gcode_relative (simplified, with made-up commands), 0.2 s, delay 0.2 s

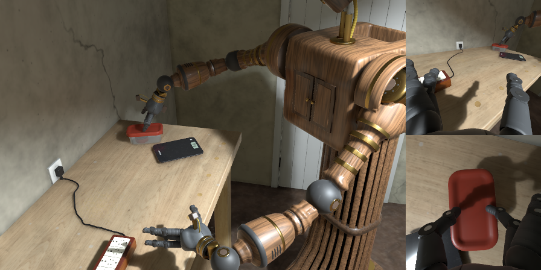R 518 -697 85, 44 -20 -87, -42 -91 0, 47, tips 0 -33 144, 23 101 130, 0 32 146, -23 101 131. L 696 31 141, 18 -98 -6, -98 -18 -3, 126, tips 0 76 145, 23 -103 129, 0 -74 147, -23 -102 129. Camera 1007 866 936, -39 -77 -50, -88 47 -4

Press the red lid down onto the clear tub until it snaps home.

T1 G91 G1 X-1.1 Y-0.1 Z-4.1 A0.0 B0.0 C0.0 S51.6
T1 M100 (thumb) 0.0 -1.5 0.4
T1 M100 (middle) 0.0 1.2 0.6
